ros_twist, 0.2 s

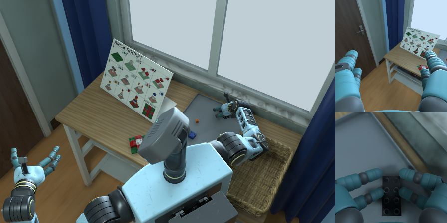R 510 -592 16, 64 -6 -77, -9 -100 0, 23, tips 19 -20 108, 19 19 108, -19 20 108, -19 -20 108. L 346 340 512, 87 -40 -27, -43 -90 -6, 112, tips 19 66 131, 19 -66 131, -19 -66 131, -19 66 131. Base. Camera -402 297 1467, 55 -33 -76, -51 -86 0

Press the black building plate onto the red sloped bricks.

right_twist: {linear: {x: 0.000, y: 0.000, z: 0.000}, angular: {x: 0.00, y: 0.00, z: 0.00}}
right_gripper: {position: 0.013}
right_thumb: {thumb_x: 0.000, thumb_y: -0.003, thumb_z: 0.008}
right_index: {index_x: 0.000, index_y: 0.007, index_z: 0.014}
right_middle: {middle_x: 0.000, middle_y: 0.007, middle_z: 0.013}
right_ring: {ring_x: 0.000, ring_y: -0.007, ring_z: 0.013}
left_twist: {linear: {x: 0.000, y: 0.000, z: 0.000}, angular: {x: 0.00, y: 0.00, z: 0.00}}
left_gripper: {position: 0.112}
left_thumb: {thumb_x: 0.000, thumb_y: 0.000, thumb_z: 0.000}
left_index: {index_x: 0.000, index_y: 0.000, index_z: 0.000}
left_middle: {middle_x: 0.000, middle_y: 0.000, middle_z: 0.000}
left_ring: {ring_x: 0.000, ring_y: 0.000, ring_z: 0.000}
cmd_vel: {linear: {x: 0.000, y: 0.000}, angular: {z: 0.00}}
